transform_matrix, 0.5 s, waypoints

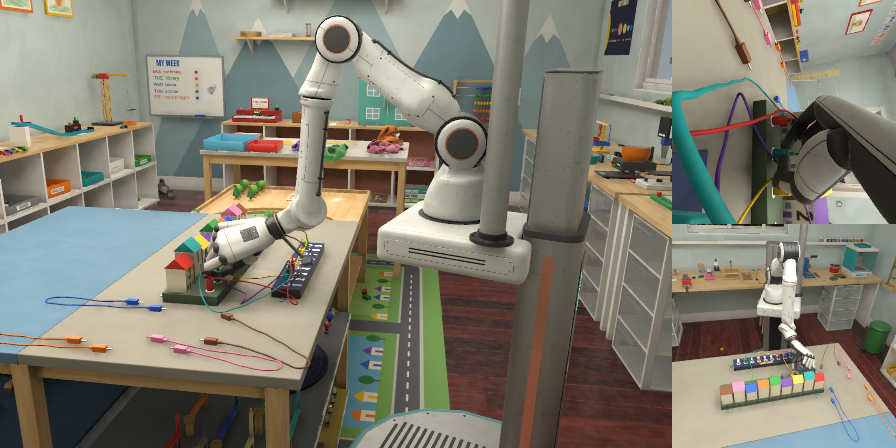R 606 221 801, 69 -11 -71, 33 93 18, 0, tips 23 53 154, 26 80 157, 9 64 89, -15 61 80, -31 60 72. Base. Camera -274 1303 1338, 43 -86 -28, -89 -45 2
matrix: -0.641 0.327 0.695 0.606 0.359 0.927 -0.106 0.221 -0.679 0.181 -0.711 0.801; gripper: 0.000; thumb: 0.023 0.053 0.154; index: 0.026 0.080 0.157; middle: 0.009 0.064 0.089; ring: -0.015 0.061 0.080; little: -0.031 0.060 0.072
base: 0.000 0.000 0.000

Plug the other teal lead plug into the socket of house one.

matrix: -0.644 0.331 0.690 0.605 0.359 0.927 -0.109 0.220 -0.676 0.178 -0.715 0.805; gripper: 0.011; thumb: 0.024 0.044 0.155; index: 0.025 0.090 0.157; middle: 0.009 0.061 0.101; ring: -0.014 0.058 0.093; little: -0.030 0.056 0.080
